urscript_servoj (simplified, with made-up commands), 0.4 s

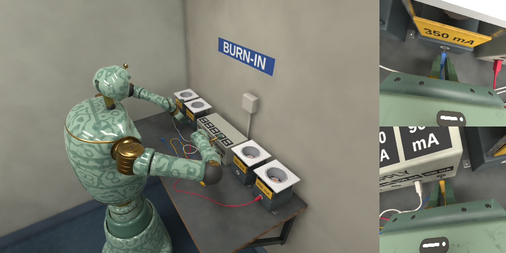R joints 83 36 -96 109 67 -87 -71, 541 -136 63, 53 1 -85, -1 -100 -2, 12. L joints 76 57 -87 112 65 -76 -93, 541 264 62, 53 0 -85, -1 -100 0, 12. Torso joints 308. Base. Camera 2 -914 960, 35 73 -59, 88 -47 -5
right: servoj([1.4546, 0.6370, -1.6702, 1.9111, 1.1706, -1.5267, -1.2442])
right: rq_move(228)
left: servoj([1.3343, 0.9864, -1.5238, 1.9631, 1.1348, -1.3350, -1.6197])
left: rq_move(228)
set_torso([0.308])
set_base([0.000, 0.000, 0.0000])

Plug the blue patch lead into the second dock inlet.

right: servoj([1.4566, 0.6105, -1.6576, 1.8229, 1.1780, -1.4789, -1.3163])
right: rq_move(255)
left: servoj([1.3442, 0.9434, -1.5152, 1.8732, 1.1571, -1.3077, -1.6783])
left: rq_move(255)
set_base([-0.001, 0.000, 0.0001])
